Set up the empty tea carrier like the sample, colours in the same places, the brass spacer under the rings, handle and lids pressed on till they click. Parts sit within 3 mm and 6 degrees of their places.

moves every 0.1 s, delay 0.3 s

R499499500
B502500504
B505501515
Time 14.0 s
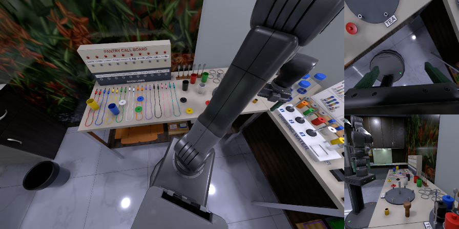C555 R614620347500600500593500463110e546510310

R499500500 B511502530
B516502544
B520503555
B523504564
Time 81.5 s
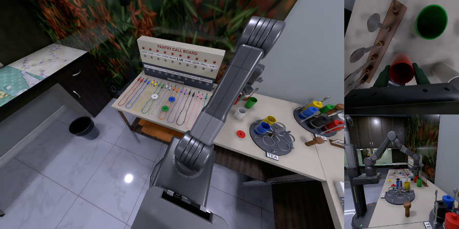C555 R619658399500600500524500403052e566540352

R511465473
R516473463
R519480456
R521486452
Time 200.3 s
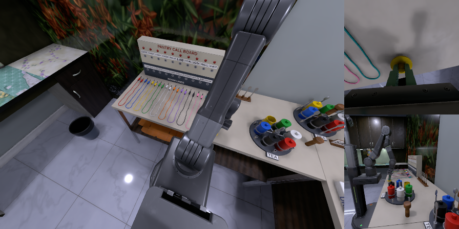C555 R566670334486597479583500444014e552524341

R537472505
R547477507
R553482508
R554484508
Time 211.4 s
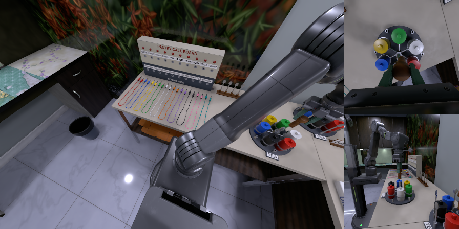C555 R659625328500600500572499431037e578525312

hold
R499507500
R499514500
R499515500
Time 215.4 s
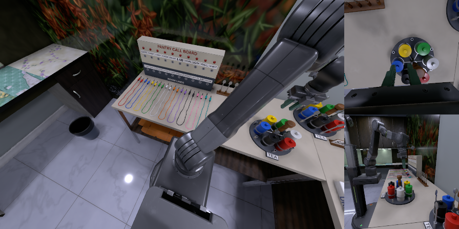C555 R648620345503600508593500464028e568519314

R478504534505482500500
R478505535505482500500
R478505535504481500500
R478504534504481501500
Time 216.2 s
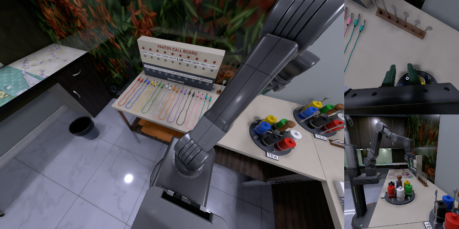C555 R629625377495598521597500523028e562520324

R477504533504482503500
R478504533504482503500
R477505533504482502500
R477505533504482502500
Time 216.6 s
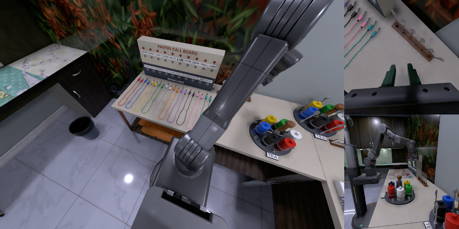C555 R620627392486596525587500549028e562523331

R477504533503481503500
R478504533503481504500
R477505533503482504500
R477505532503482504500
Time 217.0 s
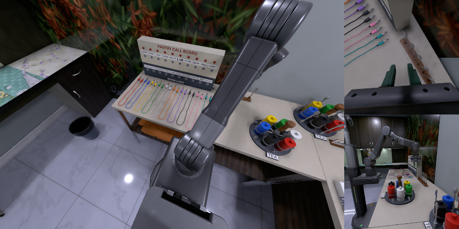C555 R610630407476594524570500571028e562528339

R478504530503482504500
R483503524502485503500
R487502518501490502500
R493501509501495501500
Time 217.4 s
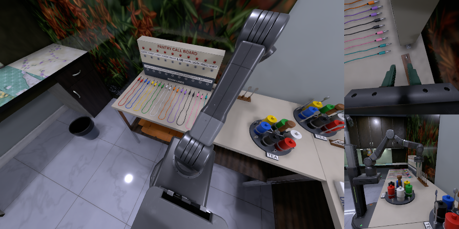C555 R601632422464591519547500588028e563536349

R497500502
hold
hold
hold
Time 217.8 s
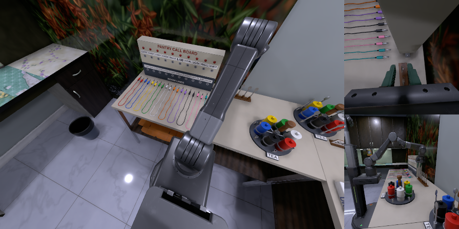C555 R597633428459590515535500594028e563542356

hold
hold
R500499499
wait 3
R500510499
R501522499
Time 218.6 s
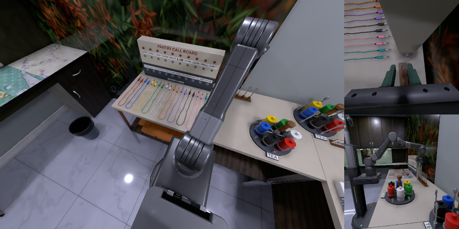C555 R597633428459590516535500594028e563542356

R501532499
R500536499
R499531499
R499521499
R499510499
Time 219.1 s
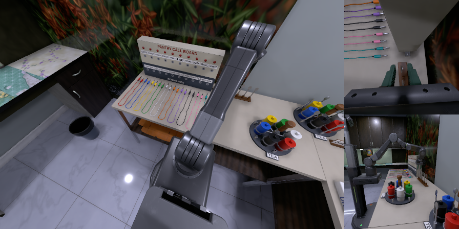C555 R597642428459590516535500594028e565545358

hold
hold
R499499499500500500472
hold
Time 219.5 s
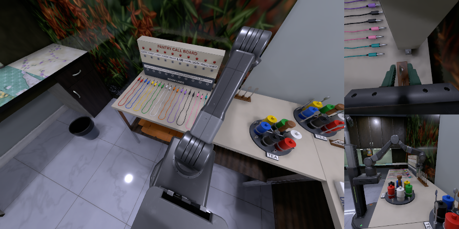C555 R597652428459590516535500594028e567549361

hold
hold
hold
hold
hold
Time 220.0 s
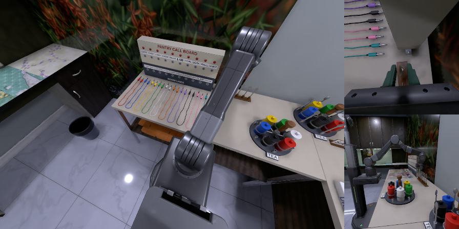C555 R597652428459590516535500594024e567549361

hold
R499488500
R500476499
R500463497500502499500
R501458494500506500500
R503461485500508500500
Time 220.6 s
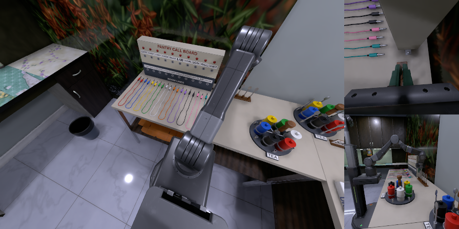C555 R597650428459590516535500594005e566549360

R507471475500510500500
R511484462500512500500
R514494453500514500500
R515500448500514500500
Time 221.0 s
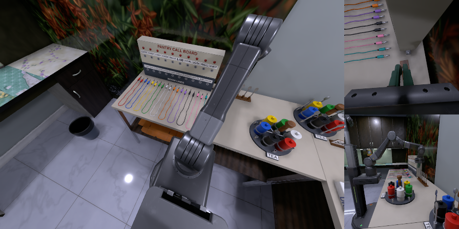C555 R599633423461590519544500590005e563539353

R515502447500514500500
R515503446499515500500
R516503446499515500500
R516503446500515500500
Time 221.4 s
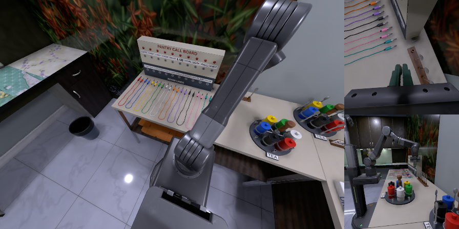C555 R605631403466590527561499579005e563529340

R515503446500515500500
R515503447500514500500
R515503447499514500500
R516504446499515500500
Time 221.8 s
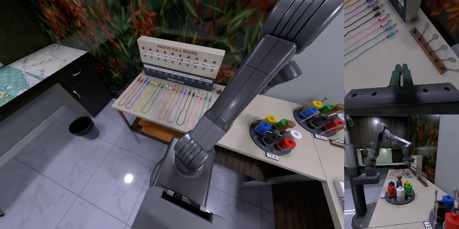C555 R612632380473590535578500563005e564522326

R515503446500515500500
R515503446500515500500
R515503447499514500500
R515504449499514500500
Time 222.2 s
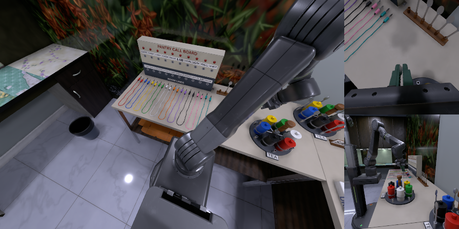C555 R619634357481590540590500544005e565518314

R514503453500513500500
R510502463500510499500
R506501476499506499500
R502500489499503500500
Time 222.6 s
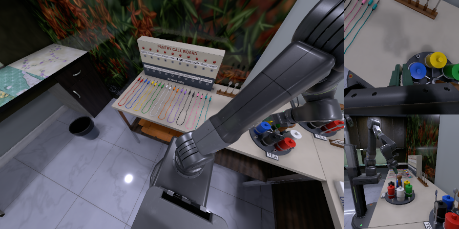C555 R626636334489590543597500523005e567516304

R500500497
hold
hold
hold
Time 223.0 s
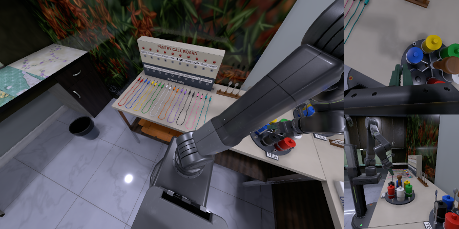C555 R629636325493590543599500515005e568516299

hold
hold
R499499501
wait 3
R499508501499500499500
R500517502
R500519502499500500500
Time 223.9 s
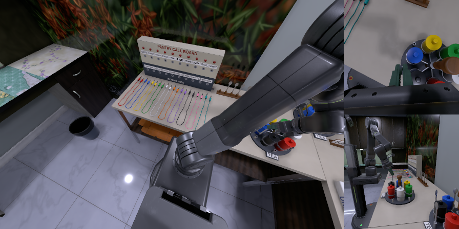C555 R629637326493590543599500515005e568516299

R499516501
R499511500
R499509500
R499508500
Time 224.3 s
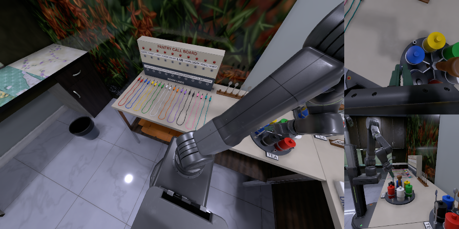C555 R629643326494590542599500515005e571518300

R499509500
R499510500
R498511500
hold
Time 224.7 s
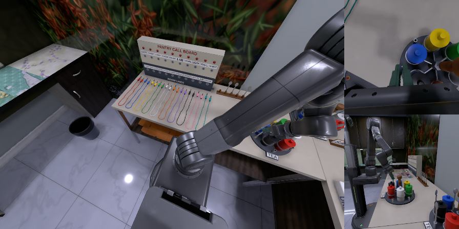C555 R629647326494591542599500515005e574520301

R499502500
hold
hold
R499501501
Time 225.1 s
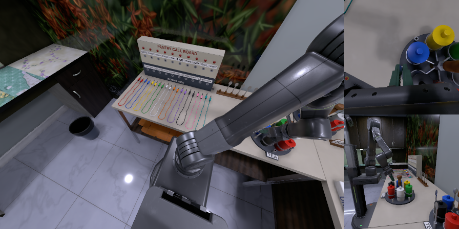C555 R629651326494591542599500515005e577522302

R499502501500500500516
R499503501
hold
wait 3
R499498500
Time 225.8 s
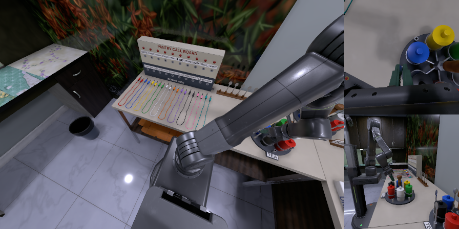C555 R629651326494591542599500515015e578522302

hold
hold
hold
hold
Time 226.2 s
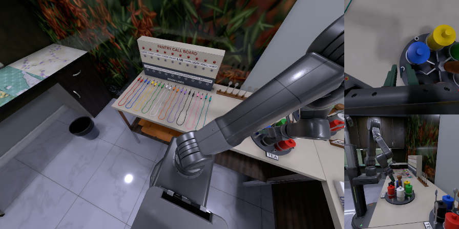C555 R629652326494590542599500515021e578523302

R499489500
R499478500
R499468500
R499463501
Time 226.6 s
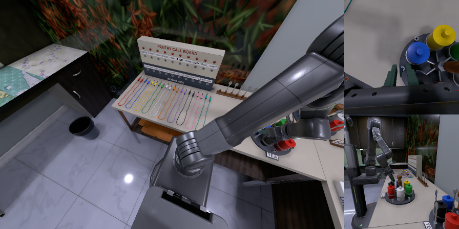C555 R629651326493590542599500515021e578523302

R497468507499497500500
R495478517499494500507
R492487532498490499500
R489493545498486499500
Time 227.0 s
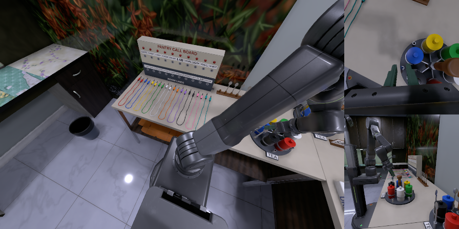C555 R629637327494591542599500515021e569517300

R487497551498484499500
R487500552498484499500
R487500553497484499500
R487500553497484499500
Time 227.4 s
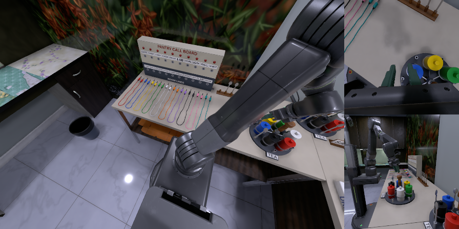C555 R626632342488592537595500532028e565516305

R488500552498484498500
R487500551499484498500
R487499552499484498500
R487499552498484498500
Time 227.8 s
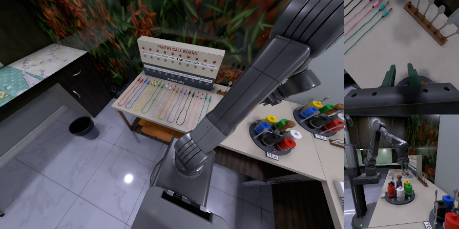C555 R620633365481594529584500554028e564519317

R488500552498484498500
R488500552499484498500
R489499551499484498500
R488499551499484498500
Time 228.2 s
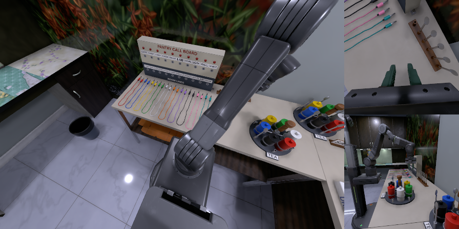C555 R616633388478595521568500573028e564524331

R489500549499484497500
R490500545500486497500
R492499534500490498500
R494499522500493499500
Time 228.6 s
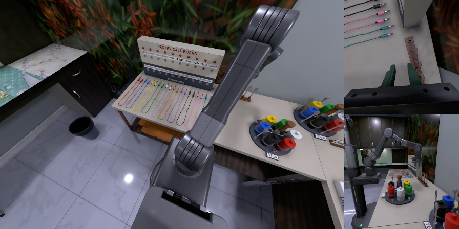C555 R611633410476596513548500588028e564533345

R497499510
R499499503
hold
hold
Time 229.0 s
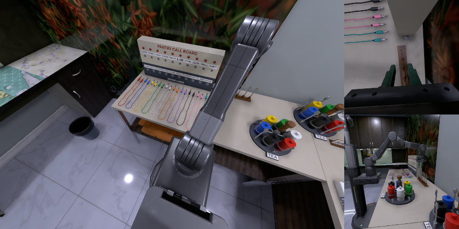C555 R608633424477597508535500594028e563541355

hold
hold
R499499498
hold
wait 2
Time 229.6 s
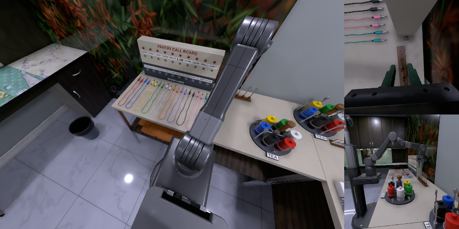C555 R608633424477597509535500594028e563541355

R499510499
R499522499
R499532499
R499536499
R499531499
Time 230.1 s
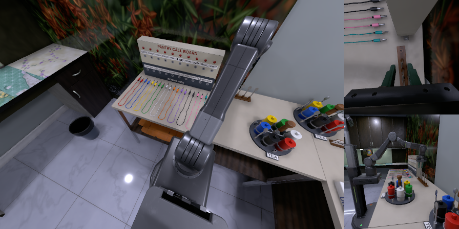C555 R608635424477597509535500594028e563541356

R499521499
R499510499
hold
hold
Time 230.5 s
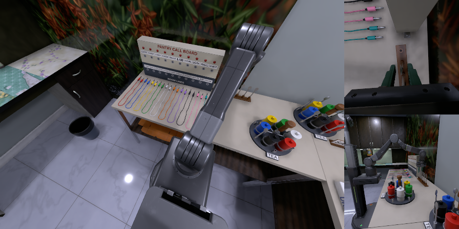C555 R608648424477597509535500594028e565547359

R500499500500500500472
hold
hold
hold
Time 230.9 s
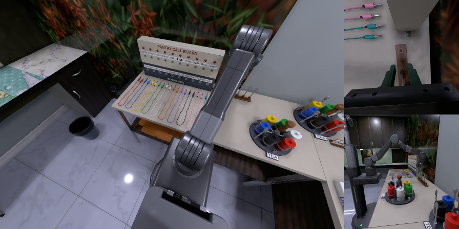C555 R608652424477597509535500594028e566548360

hold
hold
hold
hold
hold
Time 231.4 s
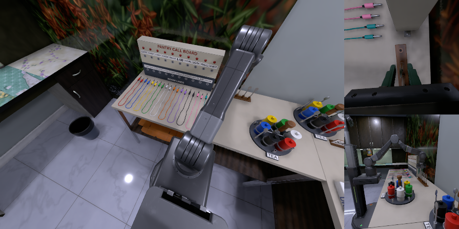C555 R608652424477597509535500594018e566548360

hold
R499489499
R499478499
R499471499500502500500
R500470498500505500500
R502474492500511500500
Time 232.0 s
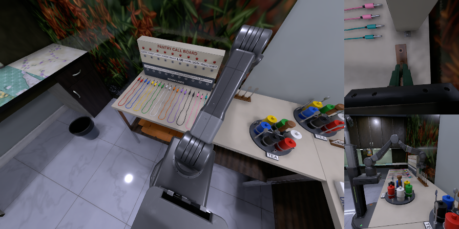C555 R608651424477597509535500594005e565548360

R505479486500516500500
R507486482500518500500
R509491479500518500500
R509495477500518500500
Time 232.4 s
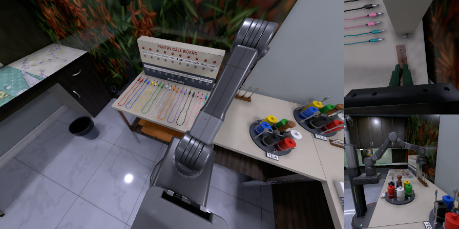C555 R609640423478597510540500591005e563541355

R509497477500519500500
R509499477500519500500
R509500477500518500500
R510500476499518500500
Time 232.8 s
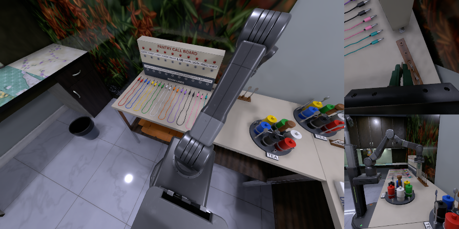C555 R612634414481597517566500575005e563534348

R509500476499518500500
R509500476500518499500
R509500476500518499500
R509500476500519500500
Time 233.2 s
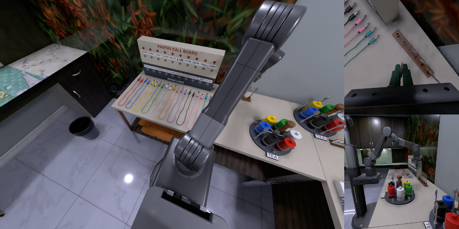C555 R617635404486597521584500554005e563530341

R510500477500519500500
R509500476500518500500
R509499476500518500500
R509500476500518500500
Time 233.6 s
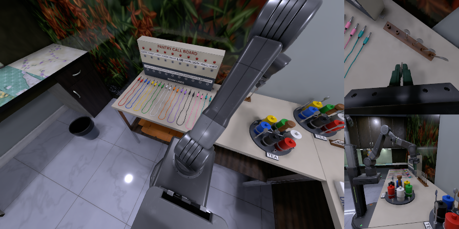C555 R621635394493597524596500528005e563526335

R510500476500519500500
R509500476500519500500
R509500476500518499500
R509500476499518499500
